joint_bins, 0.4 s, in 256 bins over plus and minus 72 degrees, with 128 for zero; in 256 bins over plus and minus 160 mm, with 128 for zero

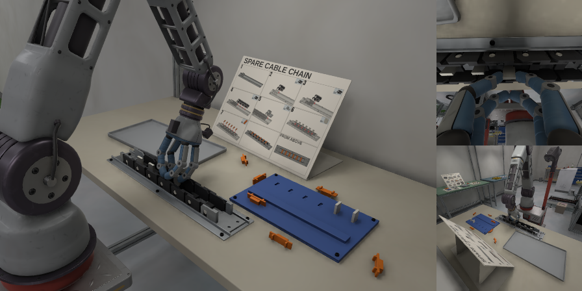R joints -8 25 124 3 56 95, 625 58 897, -42 -2 -91, 2 -100 1, 17, tips 18 -16 147, 18 17 147, -18 7 144, -18 -7 144. Torso joints 378. Base. Camera 154 -574 1341, 64 64 -42, 71 -70 3

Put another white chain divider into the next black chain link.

128 130 129 128 125 129 6 128 128 128 128 127 128 128 128 128 128 128 128 128 128 128 128
